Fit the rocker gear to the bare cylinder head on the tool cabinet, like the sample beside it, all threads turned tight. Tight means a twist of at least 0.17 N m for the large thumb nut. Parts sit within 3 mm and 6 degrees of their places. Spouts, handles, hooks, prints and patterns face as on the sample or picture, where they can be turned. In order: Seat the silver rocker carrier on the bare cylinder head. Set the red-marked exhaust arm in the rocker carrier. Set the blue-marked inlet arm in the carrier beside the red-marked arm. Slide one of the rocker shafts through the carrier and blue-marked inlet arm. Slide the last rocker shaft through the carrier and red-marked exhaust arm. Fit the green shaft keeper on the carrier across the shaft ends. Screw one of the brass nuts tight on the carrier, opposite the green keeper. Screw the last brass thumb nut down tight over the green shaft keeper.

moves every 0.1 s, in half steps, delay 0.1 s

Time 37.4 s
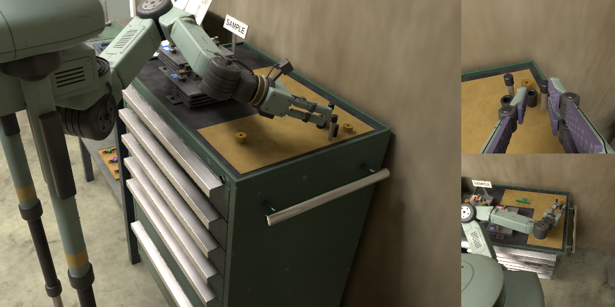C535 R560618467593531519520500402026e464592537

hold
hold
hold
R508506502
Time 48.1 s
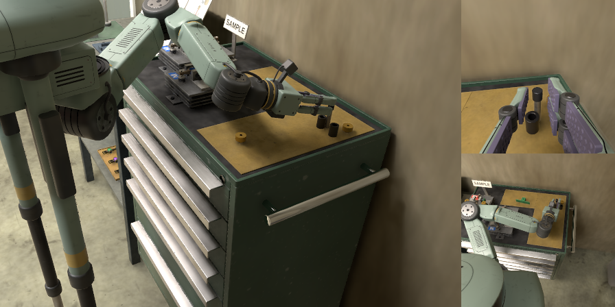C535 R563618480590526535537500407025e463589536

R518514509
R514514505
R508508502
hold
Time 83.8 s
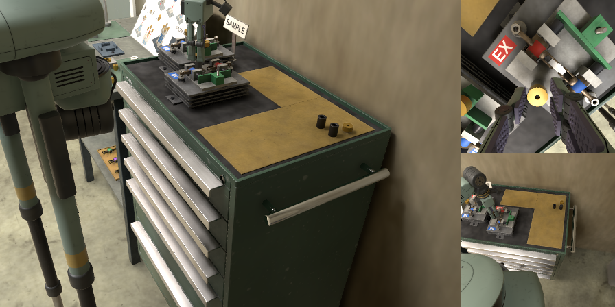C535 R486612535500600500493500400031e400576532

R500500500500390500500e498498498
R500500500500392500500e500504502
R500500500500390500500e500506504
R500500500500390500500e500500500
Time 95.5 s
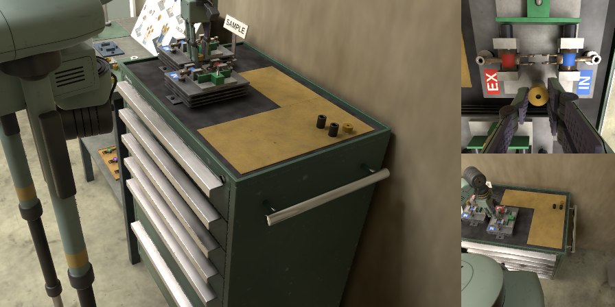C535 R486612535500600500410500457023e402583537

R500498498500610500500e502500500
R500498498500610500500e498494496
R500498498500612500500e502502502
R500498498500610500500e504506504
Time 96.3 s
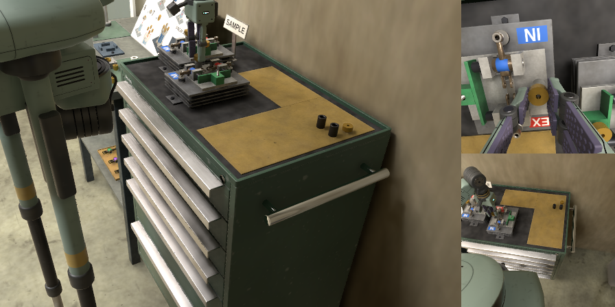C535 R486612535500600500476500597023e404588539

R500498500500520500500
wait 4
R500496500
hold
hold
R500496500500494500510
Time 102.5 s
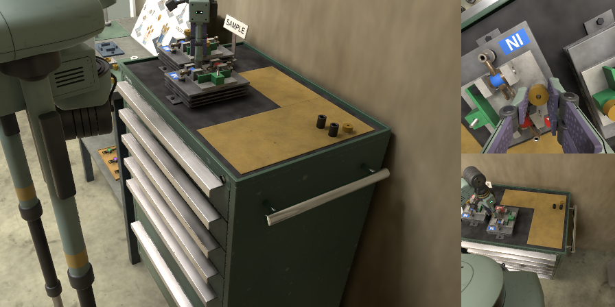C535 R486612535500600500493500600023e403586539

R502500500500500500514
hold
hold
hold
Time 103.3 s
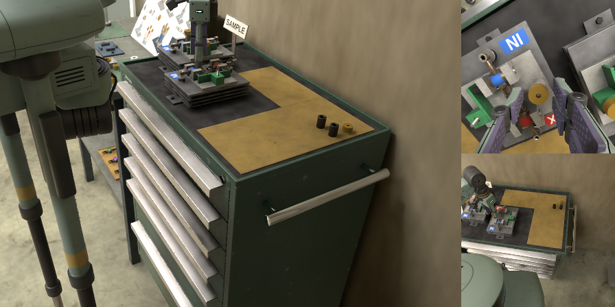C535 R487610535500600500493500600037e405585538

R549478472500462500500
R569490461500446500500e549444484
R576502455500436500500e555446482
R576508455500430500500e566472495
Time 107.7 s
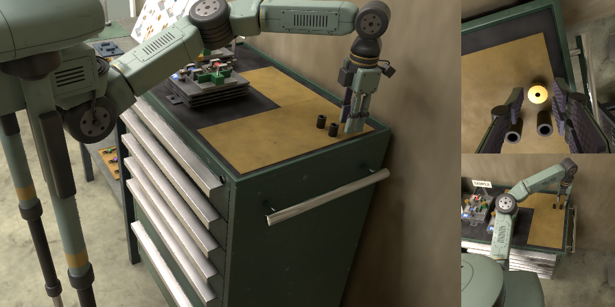C535 R581630479500600500527500404037e496583506

hold
hold
hold
R500498500500498500475
hold
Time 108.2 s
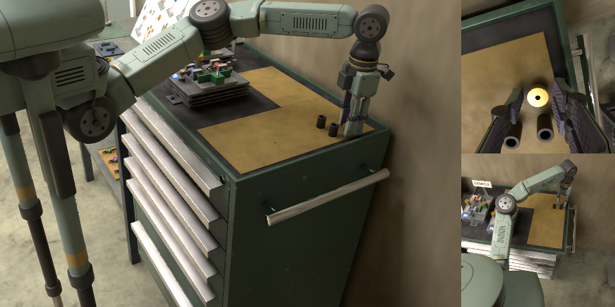C535 R581631479500600500527500404037e496583506

R500500500
hold
hold
hold
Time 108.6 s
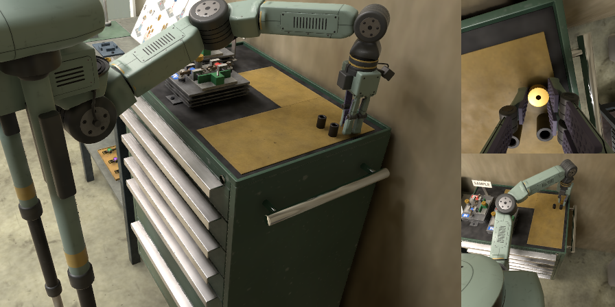C535 R581631479500600500528500404024e496583506

hold
hold
R500494500
R500484500
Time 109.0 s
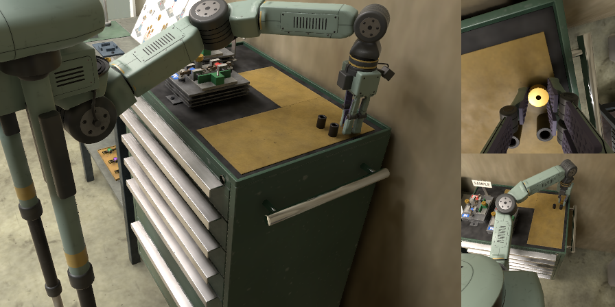C535 R581631479500600500528500404023e496583506

R492464502500492500500
R478444507500476500500
R459438516500460500500e467470519
R435448527500446500500e450480544
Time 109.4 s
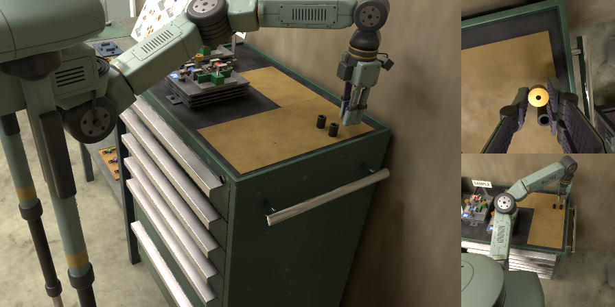C535 R579624480500600500536500407023e494579506

R419460533500436502500e438490560
R413470535500432502500e432490561
R417482533500432502500e434500557
R419488533498432502500e432498549
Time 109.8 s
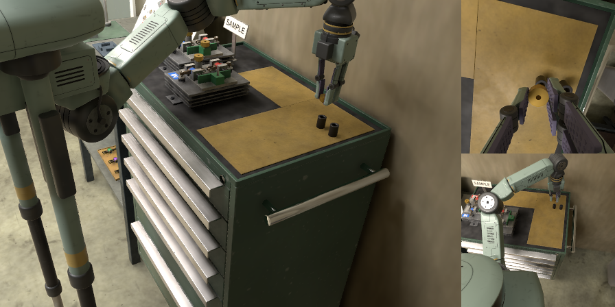C535 R563614487501600500573500432023e481575518

R419490533498430502500e432500545
R421490531500430502500e434502541
R423492531500432502500e429492533
R423494531498432502500e427496531
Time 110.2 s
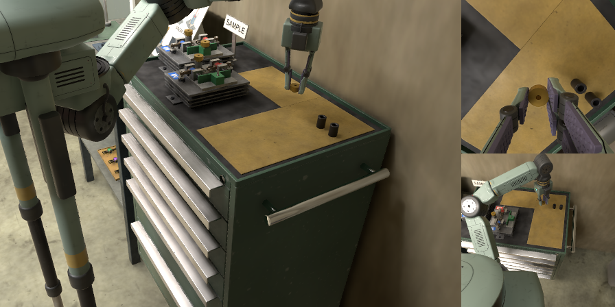C535 R543612494501600501599499484023e461575530

R421492531498430502500e429506531
R421492533498430502500e425496521
R417492533500432502500e408482512
R413492535500432502500e400478504
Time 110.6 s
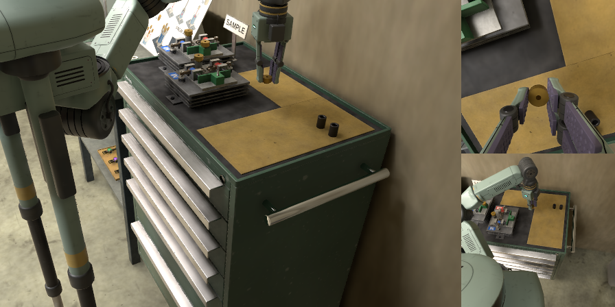C535 R526610502501600500593499536023e443573535

R409490538500432502500e394480498
R407490538498438502500e394486494
R421492531498450502500
R441494522500466502500
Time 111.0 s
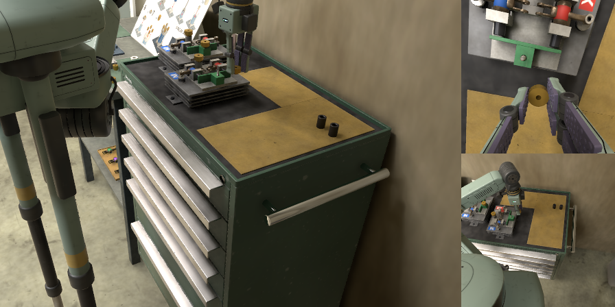C535 R506608509500600500566500575023e420570534

R466496513500482502500
R486498507
R496500502500498500500
hold
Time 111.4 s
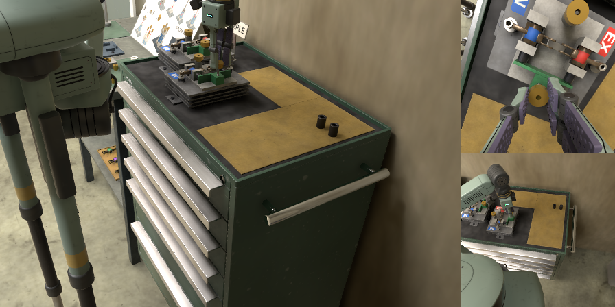C535 R500607512500600500556500583023e415569532

hold
R502504502
R502508502
R500510500
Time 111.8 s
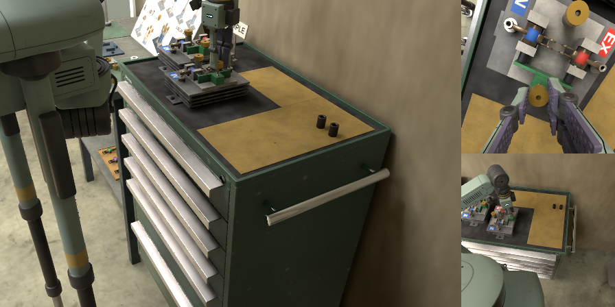C535 R500608512500600500556500583023e415570533

R500510500
R500516500
R500520500
R500514500
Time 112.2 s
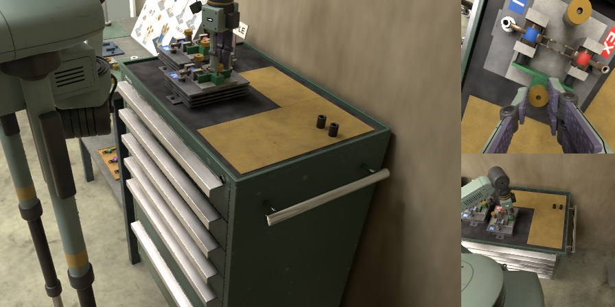C535 R500611512500600500556500583023e415571533

hold
hold
R500504500500544500500
R500504500500588500500e523554535
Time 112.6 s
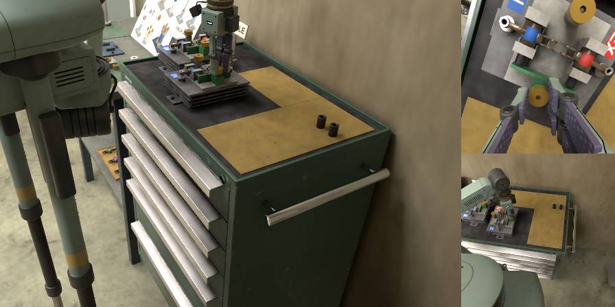C535 R500611512500600500566500575023e415573535

R502504500500602500500
R502504500500604500500
R502504500500606500500e517534517
R502504500500604500500e504512506
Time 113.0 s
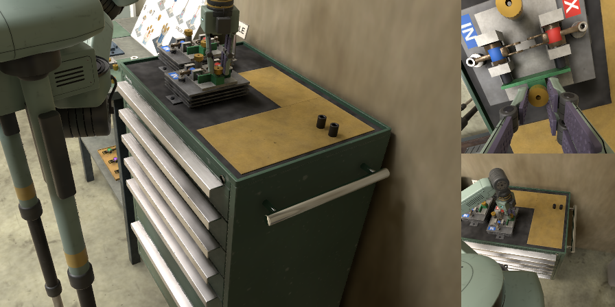C535 R500611512500600500600500508023e421583541

R500504500500606500500e502506502
R500504500500606500500e502504502
R500504498500606500500e498496498
R500504498500606500500e498494496
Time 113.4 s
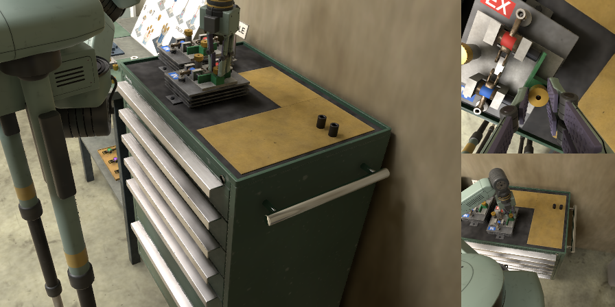C535 R500612512500600500576500435023e421583541

R500504498500606502500e500500500
R500504498500606502500e502502502
R500504498500606500500e502504502
R500504498500606500500e502504502
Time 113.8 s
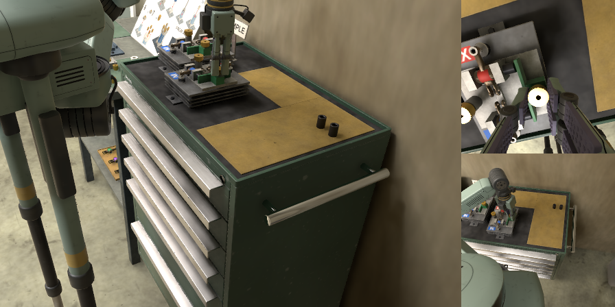C535 R500612512501600500508500400023e421583541

R500504498500606502500e502500500
R500504498500604500500e498496498
R500504498500606500500e498496498
R500502500500606500500e500500500
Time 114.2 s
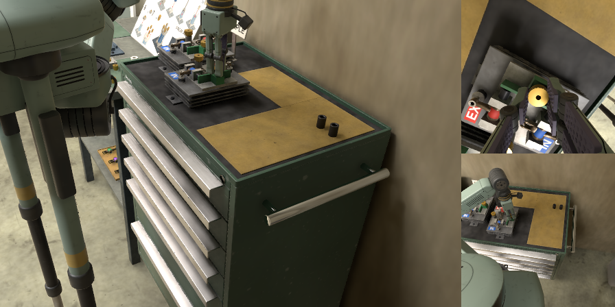C535 R500612512500600500434500425023e420583541

R500502500500604500500e502502500
R500502500500606500500e502504502
R500502500500604500500e502504502
R500502500500606500500e502504502
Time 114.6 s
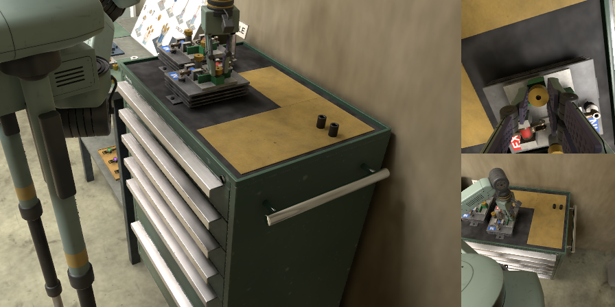C535 R500612512500600500400500493023e421584541

R500502500500604500500e498498498
R500502500500602500500e496494496
R500502500500604500500e502504502
R500502500500604500500e502506504
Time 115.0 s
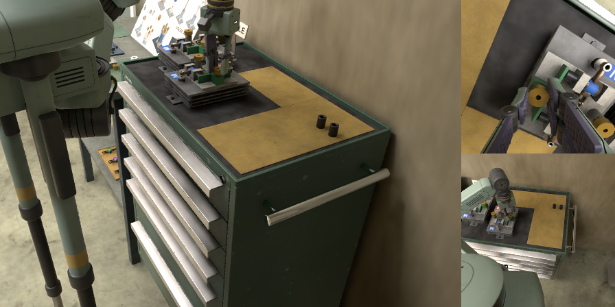C535 R500612512500600500425500566023e421584541

R500502500500604500500e498500500
R500502500500604500500e504508504
R500502500500604500500e517530513
R500502500500598500500e510520510
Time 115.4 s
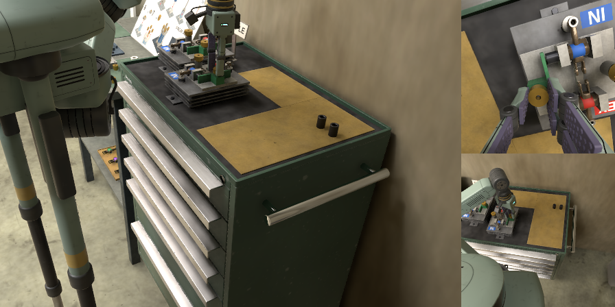C535 R500612512500600500494500600023e423586542

R500502500500558500500e498500500
R500502500500522500500
hold
hold
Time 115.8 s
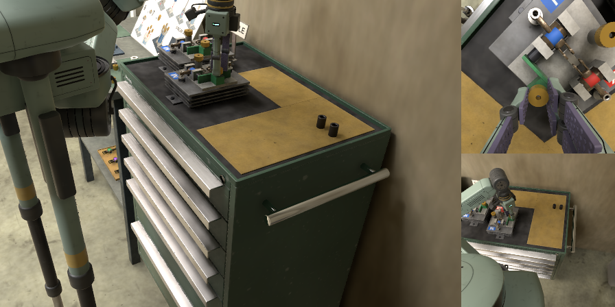C535 R500612512500600500520500598023e423586542

R500502500500492500510
R500502500500480500508
R500502500500444500500
R500500500500408500500e469448475
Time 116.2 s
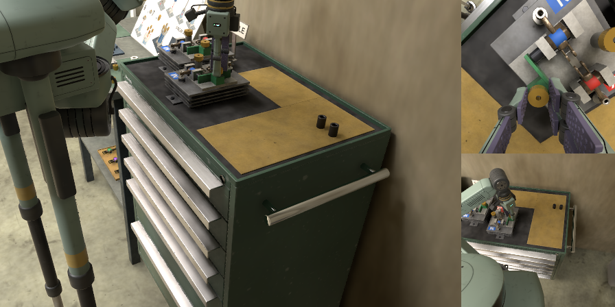C535 R500612512500600500501500600031e421584541

R500498500500390500500
R500498500500388498500e475456473
R500500500500392498500e492490492
R500500500500390500500e500500500
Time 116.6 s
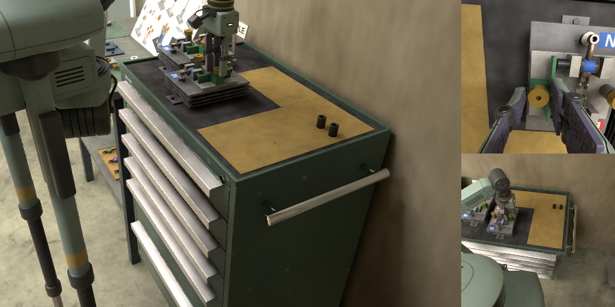C535 R500612512500600500435500576031e416575536

R500500500500388500500e500498498
R500500500500392500500e500500500
R500500500500390500500e500500500
R500500502500388500500e498496498
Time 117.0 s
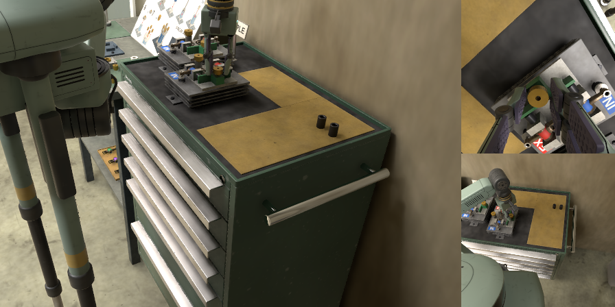C535 R500612512500600500400500492031e416575536

R500500500500390500500e500500500
R500500500500388500500e500504502
R500500500500390500500e502504502
R500500500500392500500e500502502
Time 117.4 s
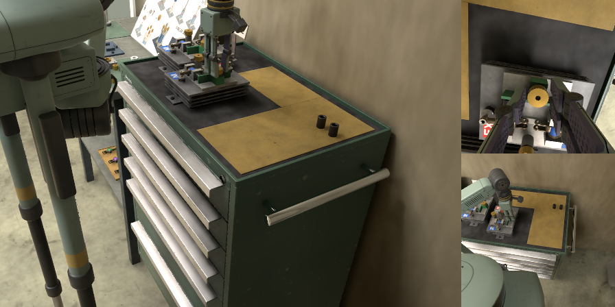C535 R500612512500600500431500427031e416575536

R500500500500388500500e498496498
R500500500500388500500e500500500
R500500500500390500500e500504502
R500500500500390500500e502504502
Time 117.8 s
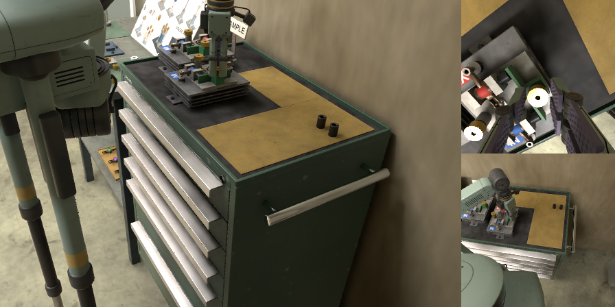C535 R500612512500600500518500402031e416575536

R500500500500388500500e500500500
R500500500500392500500e498496498
R500500500500392500500e498494496
R500500500500390500500e500498498
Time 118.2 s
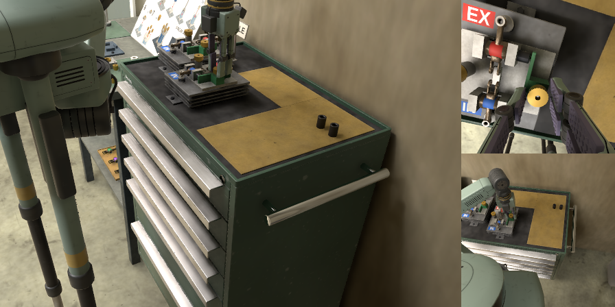C535 R500612512500600500579500439031e416575536

R500500500500390500500e504506504
R500500500500390500500e504506504
R500500500500392500500e500498498
R500500500500390500500e498494496
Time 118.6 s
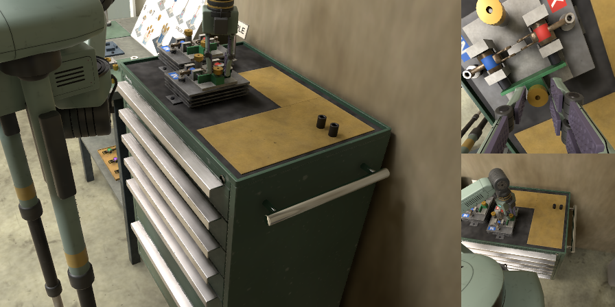C535 R500612512500600500596500527031e416575536

R500500500500390500500
R500500500500398500500e485464477
R500500500500436500500
R500500500500478500500
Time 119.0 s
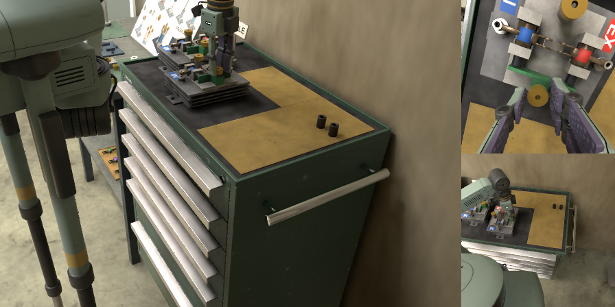C535 R500612512500600500557500582031e414569532

Re502504502
hold
hold
R500500500500508500484
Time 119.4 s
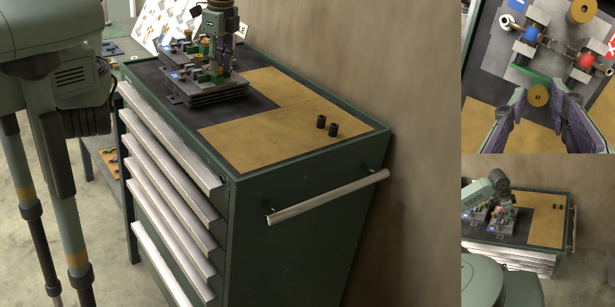C535 R500612512500600500555500584031e414570532

R500500500500520500500
R500500500500556500500
R500500500500592500500
R500500500500606500500e531562537
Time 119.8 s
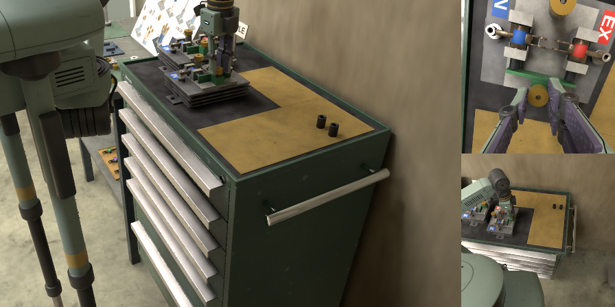C535 R500612512500600500584500554024e417576537

R500500500500606500500e529556531
R502500500500610500500e517530515
R502500500500608500500e504504502
R502500500500610500500e500498500
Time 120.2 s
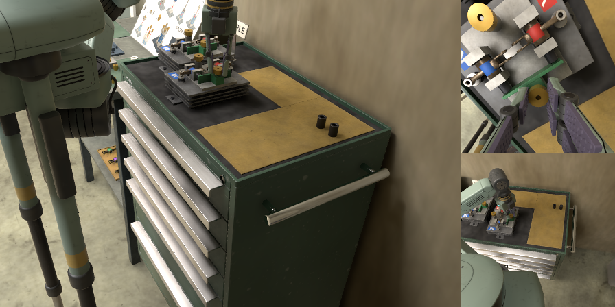C535 R500612512500600500597500475023e421583541

R500500500500610500500e502502502
R500500500500610500500e502504502
R500500500500610500500e500498498
R500500500500612500500e500496498
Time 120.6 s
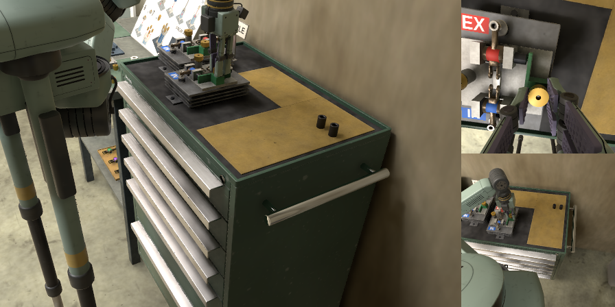C535 R500612512500600500556500417023e421584541

R500500500500610500500e502500500
R500500498500608500500e504504502
R500500500500610500500e502498498
R500500500500610500500e500496498
